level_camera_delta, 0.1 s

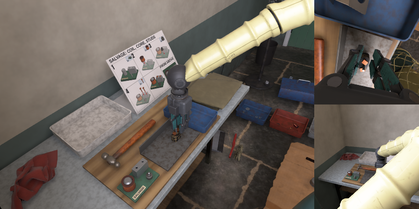R 45 640 657, 0 100 1, 78 1 -62, 27. Camera 718, -5 62 78, 100 8 0

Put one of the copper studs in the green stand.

R500500500500500500473
